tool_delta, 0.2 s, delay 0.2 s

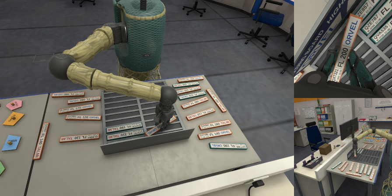R 119 737 428, 1 100 -4, -60 4 80, 29. Base. Camera 817, 4 77 64, 100 -5 0

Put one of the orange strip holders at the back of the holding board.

R486464519502500545490 B500500500
